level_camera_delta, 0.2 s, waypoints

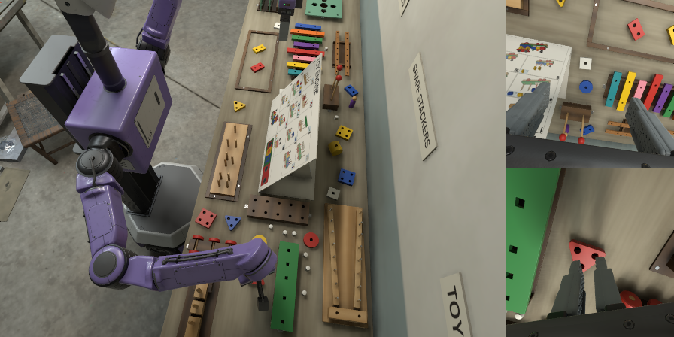R 11 895 162, -1 100 1, -92 0 -38, 17. L 113 647 918, 0 100 0, 14 0 99, 94. Base. Camera 950, 1 87 50, 100 -1 0

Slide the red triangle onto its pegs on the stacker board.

R501509498498501499500 L500500500
